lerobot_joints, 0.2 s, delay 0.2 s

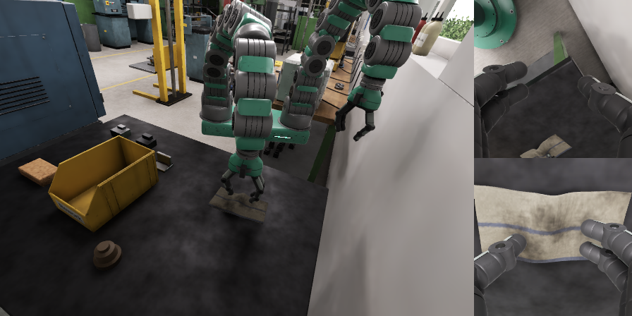R joints 4 13 -13 17 23 23 -72, 660 -83 47, 0 1 -100, 22 98 2, 50, tips 0 -34 146, 12 33 146, -12 33 146. L joints -1 2 7 24 -14 26 -149, 488 257 201, 0 0 -100, 88 47 0, 46, tips 0 32 146, 12 -31 147, -12 -31 147. Camera 1111 -136 512, -80 5 -59, -2 99 10
{"right_j1.pos": 4.1, "right_j2.pos": 12.7, "right_j3.pos": -13.4, "right_j4.pos": 17.4, "right_j5.pos": 23.0, "right_j6.pos": 23.3, "right_j7.pos": -72.3, "right_grip.pos": 39, "right_thumb_x.pos": 0.0, "right_thumb_y.pos": -33.7, "right_thumb_z.pos": 145.5, "right_index_x.pos": 11.5, "right_index_y.pos": 33.1, "right_index_z.pos": 146.2, "right_middle_x.pos": -11.5, "right_middle_y.pos": 32.9, "right_middle_z.pos": 146.4, "left_j1.pos": -1.4, "left_j2.pos": 2.1, "left_j3.pos": 6.9, "left_j4.pos": 24.2, "left_j5.pos": -14.1, "left_j6.pos": 25.7, "left_j7.pos": -148.7, "left_grip.pos": 36, "left_thumb_x.pos": 0.0, "left_thumb_y.pos": 32.1, "left_thumb_z.pos": 145.6, "left_index_x.pos": 11.5, "left_index_y.pos": -31.2, "left_index_z.pos": 146.8, "left_middle_x.pos": -11.5, "left_middle_y.pos": -30.7, "left_middle_z.pos": 146.8}

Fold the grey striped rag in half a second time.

{"right_j1.pos": 4.4, "right_j2.pos": 12.9, "right_j3.pos": -13.5, "right_j4.pos": 17.4, "right_j5.pos": 23.0, "right_j6.pos": 23.2, "right_j7.pos": -70.8, "right_grip.pos": 44, "right_thumb_x.pos": 0.0, "right_thumb_y.pos": -37.6, "right_thumb_z.pos": 145.6, "right_index_x.pos": 11.5, "right_index_y.pos": 35.8, "right_index_z.pos": 146.2, "right_middle_x.pos": -11.5, "right_middle_y.pos": 36.1, "right_middle_z.pos": 146.4, "left_j1.pos": -1.4, "left_j2.pos": 2.1, "left_j3.pos": 6.9, "left_j4.pos": 24.2, "left_j5.pos": -14.1, "left_j6.pos": 25.7, "left_j7.pos": -148.7, "left_grip.pos": 37, "left_thumb_x.pos": 0.0, "left_thumb_y.pos": 32.2, "left_thumb_z.pos": 145.6, "left_index_x.pos": 11.5, "left_index_y.pos": -31.7, "left_index_z.pos": 147.0, "left_middle_x.pos": -11.5, "left_middle_y.pos": -30.5, "left_middle_z.pos": 146.7}
